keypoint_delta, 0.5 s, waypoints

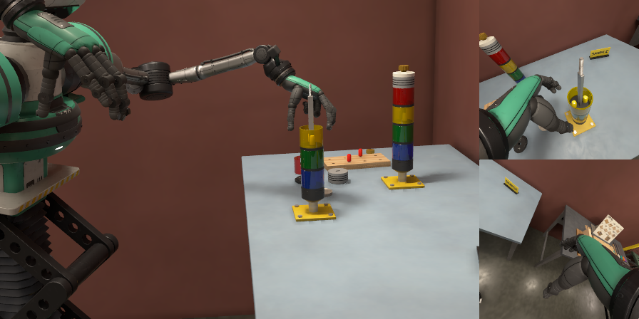R -222 154 851, 0 100 0, 97 0 -23, 96, tips 15 -12 123, 21 106 124, 4 106 125, -13 107 122, -28 104 102. L 159 358 1577, -2 91 -42, -100 -1 4, 81, tips 15 2 125, 24 -94 125, 6 -94 126, -10 -41 60, -22 -40 54. Base. Camera 580, -1 27 96, 100 6 0

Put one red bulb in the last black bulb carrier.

R500500501499500498499500498t500500500i500500500r500500500 L500496523497500500506497498t500500500i500499500m500499500r500501506l500500505 B500500500
